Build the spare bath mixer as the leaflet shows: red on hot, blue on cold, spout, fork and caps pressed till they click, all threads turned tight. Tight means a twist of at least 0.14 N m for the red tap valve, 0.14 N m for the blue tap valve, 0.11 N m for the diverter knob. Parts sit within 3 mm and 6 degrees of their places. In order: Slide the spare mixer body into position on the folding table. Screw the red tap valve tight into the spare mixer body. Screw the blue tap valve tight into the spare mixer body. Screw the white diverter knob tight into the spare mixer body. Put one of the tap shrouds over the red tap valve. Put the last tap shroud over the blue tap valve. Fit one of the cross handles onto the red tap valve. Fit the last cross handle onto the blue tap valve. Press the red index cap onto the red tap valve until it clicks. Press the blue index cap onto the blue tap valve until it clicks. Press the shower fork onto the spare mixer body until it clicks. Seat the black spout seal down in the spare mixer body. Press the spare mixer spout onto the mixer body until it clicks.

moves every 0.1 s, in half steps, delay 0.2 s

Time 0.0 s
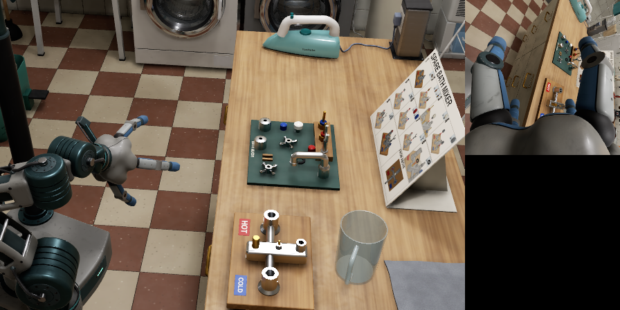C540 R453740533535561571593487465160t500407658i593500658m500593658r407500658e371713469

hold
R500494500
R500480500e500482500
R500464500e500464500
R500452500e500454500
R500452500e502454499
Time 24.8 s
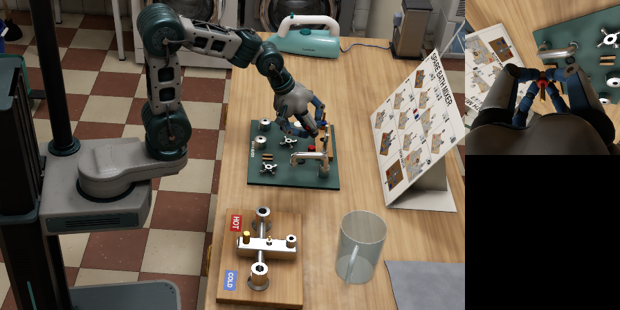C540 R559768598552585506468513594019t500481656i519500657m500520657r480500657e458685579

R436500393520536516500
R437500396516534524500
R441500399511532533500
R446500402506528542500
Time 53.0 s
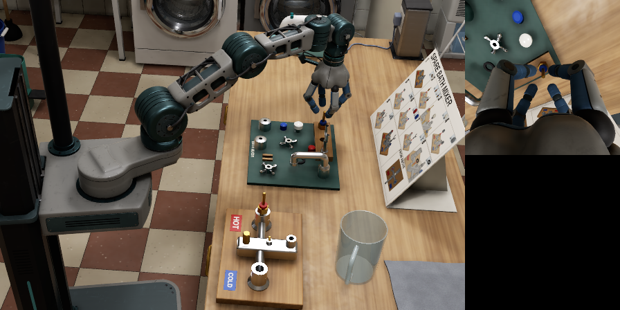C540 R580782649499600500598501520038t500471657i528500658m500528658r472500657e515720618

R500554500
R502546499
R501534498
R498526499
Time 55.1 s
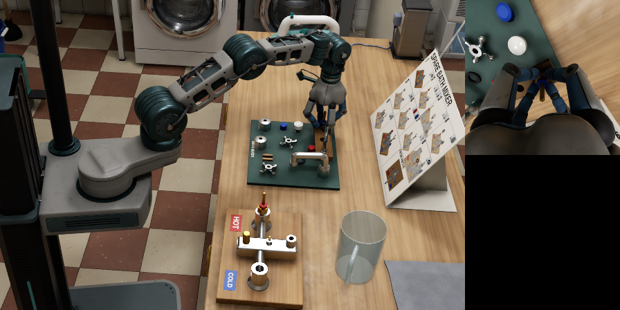C540 R580797650499600500598500520020t500480656i519500657m500519656r480500657e516722619

R500476500
R499450498499500498500
R495424488494500492500
R490412476488498486500t500509496i484499492m500488494r516499492
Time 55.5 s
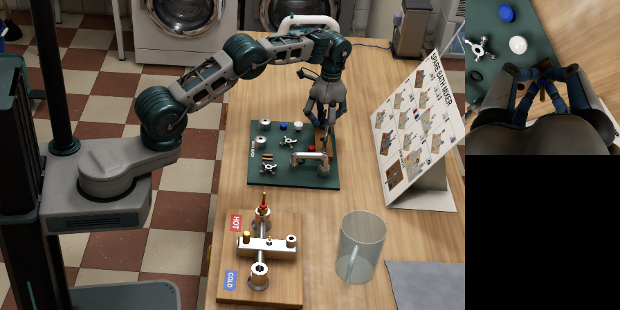C540 R580792649500600500598500520020t500480656i519500657m500520656r480500657e515720619

R480414461482496476500t500510496i482499491m500485493r518499491
R471426443474496467500t500512494i480499489m500483491r520499489
R464442426472494462500i479499488m500482491r521499489
R464458418472492462500i479499488r521499489
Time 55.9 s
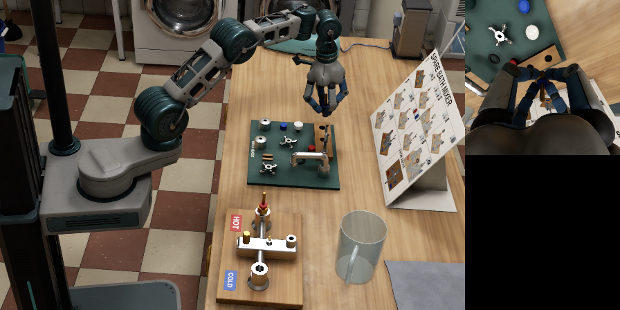C540 R578775641517598490596486522020t500480656i519500657m500519656r480500657e503706620

R464476404474488463500i479499488r521499489
R462486390477486466500e414440432
R461494380484484478500
R461498371492482491500
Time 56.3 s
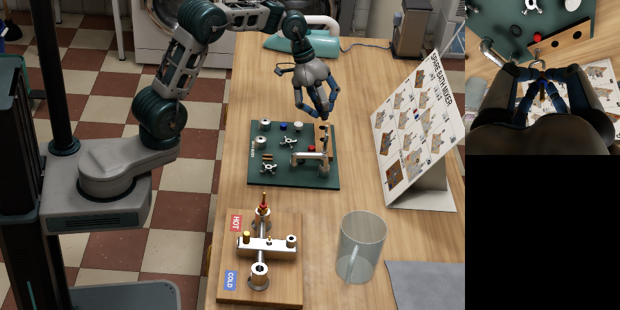C540 R571768622544587476587465534020t500480656i519500657m500519656r480500657e483690609

R463500372496480501500
R461500371497480503500
R461500373498482506500i479499489r521499489
R458500375498482508500i479499489r521499489
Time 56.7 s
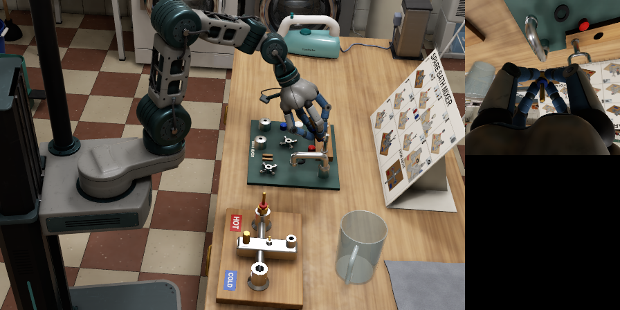C540 R564768595550584479580464548020t500480656i519500657m500519656r480500657e470684589

R458498377496480507500i479499489r521499489
R453498377494480507500i479498488r521498489
R451498379494482507500i479498488r521498489
R448500380494482505500i479498488r521498489
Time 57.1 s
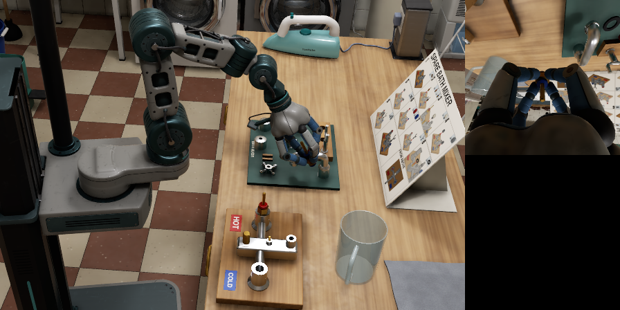C540 R555768568549586484574469560020t500480656i519500657m500519656r480500657e457685574

R446500379494482505500i479498488r521498489
R443498378494482507500i479498488r521498489
R441498382495484509500i479498488r521498489
R443500383498484512500i479498488r521498488
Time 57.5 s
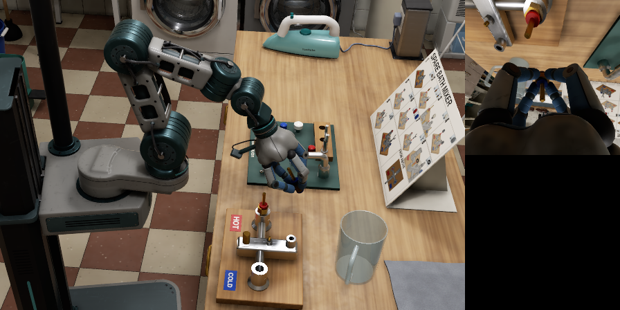C540 R545768542548587487566474571020t500480656i519500657m500519656r480500657e447687566

R445498383501484523500i479498488r521498488
R449498386504486535500i479498488r521498489
R456502397506488542500i479498488r521498489
R463508407510492543500i479498488r521498489
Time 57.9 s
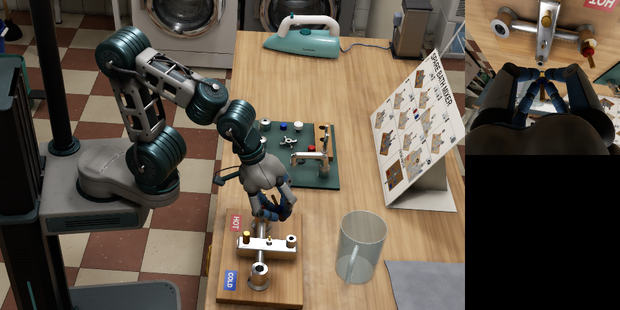C540 R533768518535593492560484578020t500480656i519500657m500519656r480500657e450685556

R470526420508494542500t500511495i479498488r521498489
R476544432507494538500i479498488r521498489
R487550459505496526500i479498488r521498489
R494546479502500513500i479497488r521497488
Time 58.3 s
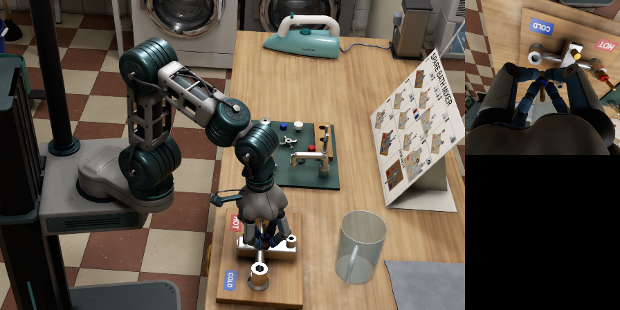C540 R525773500506600499558497581020t500480656i519500657m500519656r480500657e466685541

R498526493499500504500i479497488r521497488
Ri479497488r521497488
Ri479497488r521497489
R501500502i479497488r521497489
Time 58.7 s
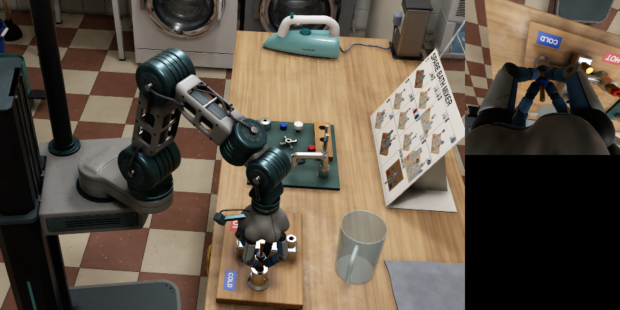C540 R524779497500600501558500582020t500480656i519500657m500519656r480500656e471686537

Ri479497488r521497489
Ri479497488r521497489
Ri479497488r521497489
Ri479497488r521497488
R500500500i479497488r521497488
R500504500i479497488r521497488
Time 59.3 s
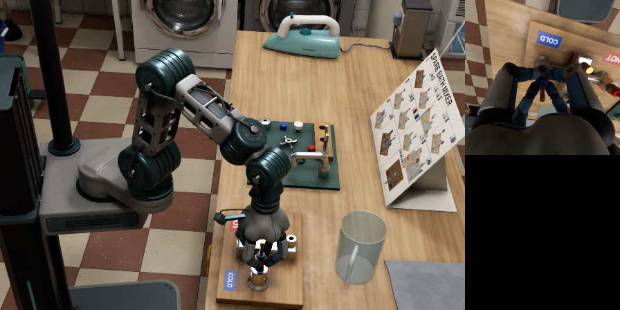C540 R525779498500600500558500582020t500480656i519500657m500519656r480500657e471686537

R500508500i479497488r521497488
R499510502i479497488r521497488
R499512502i479497488r521497488
R499512502i479496488r521496489
R500512500i479496488r521496489
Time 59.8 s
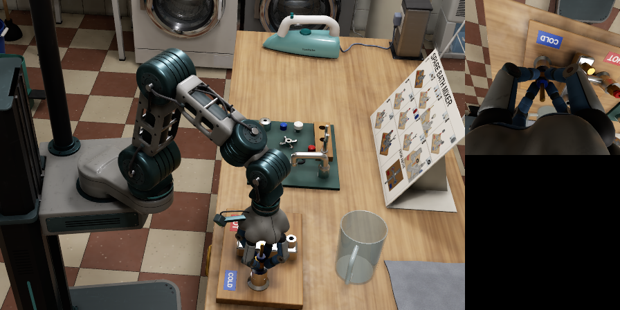C540 R524781498500600500558500582020t500480656i519500657m500519656r480500656e472686537

R500510500i479496488r521496489
R500508500i479496488r521496488
Ri479496488r521496488
Ri479496488r521496489
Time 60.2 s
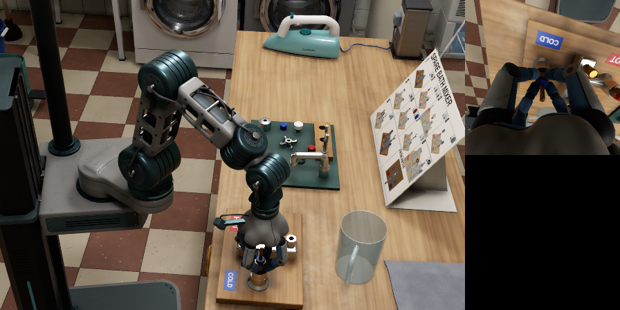C540 R524784498500600500558500582020t500480656i519500657m500519656r480500657e473686536

Ri479496488r521496489
Ri479496488r521496489
R500500500500522500500i479496488r521496489
R501500498500570500500i479496488r521496488
R501500498500606500500i479496488r521496488
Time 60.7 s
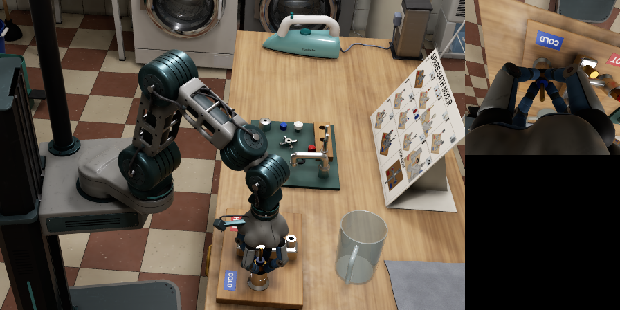C540 R524784498500600500559500581020t500480656i519500657m500519656r480500657e473686536

R499500498499620502500i479496488r521496489
R499500498499622502500i479496488r521496489
R499500498499622502500i479496488r521496489
R499500498498622499500i478496488r521496489
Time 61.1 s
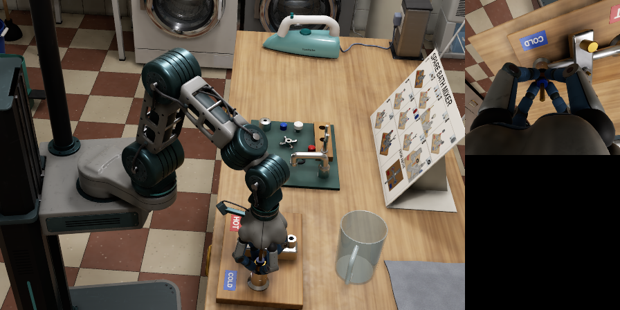C540 R525784498500600500598500519020t500480656i519500657m500519656r480500656e475686539

R497500497498622499500i478496488r521496489
R496500499500622500500i478496488r521496489
R496500499502622501500i478496488r521496489
R496500499499622502500i478496488m500483491r521496488
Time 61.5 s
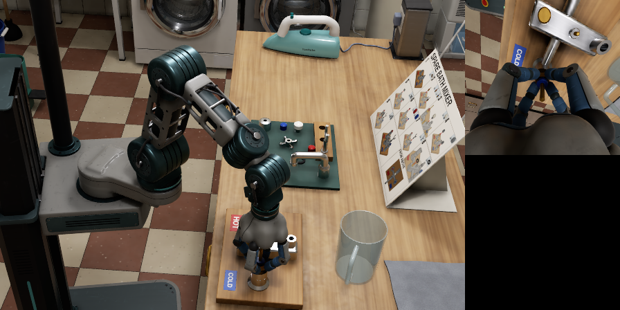C540 R525784498500600500577499436020t500480656i519500657m500519656r480500657e478687542

R496500501499622502500i478496488r521496489
R496500501500622500500i478496488r521496489
R496500501500622500500i478496488r521496489
R496500501500622500500i478496487r521496488
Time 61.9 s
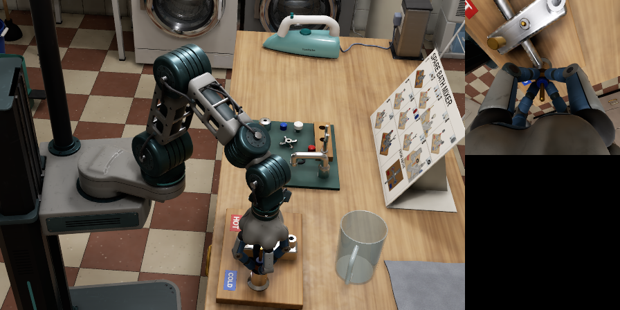C540 R525784498500600500498500400020t500480656i519500657m500519656r480500657e480687545

R495500503500622500500i478496487r521496488
R497498503500620500500i478496487r521495488
R497500503501620502500i478495487r521495488
R497500503502622501500t500512494i478495487r521495488
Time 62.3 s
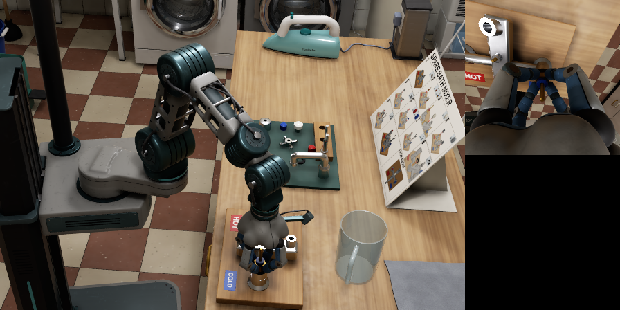C540 R525784498501600500421500438020t500480656i519500657m500519656r480500656e482688547

R499498504500622500500i478495487r521495488
R499500504500598500500t500507497i488497494m500491495r512497494
R499500504500552500500t500501500i499500500m500499500r501500500
R499498504t500498500i502500500m500502500r498500500
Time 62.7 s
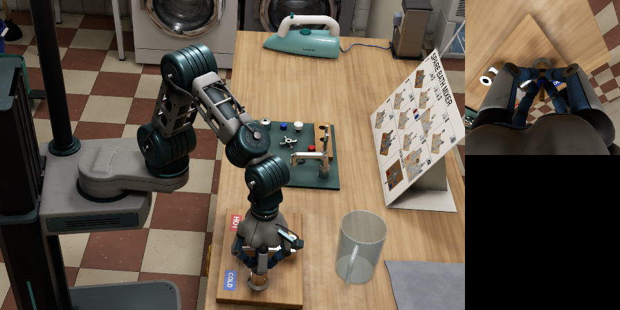C540 R524784498500600500402500520020t500480656i519500657m500519656r480500657e483689549

Rt500496500i504500500m500504500r496500500
hold
Rm500502500
Rm500499500
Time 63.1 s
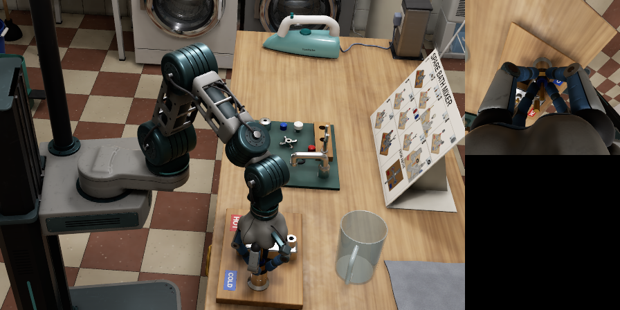C540 R524784498500600500406500534026t500477657i522500657m500522656r477500657e483689549

Rm500499500
hold
R499500498
R499500498500478500500
R501500498500432500500i502500500m500502501r499500500
R500500500500394500500t500499500i503500500m500503501
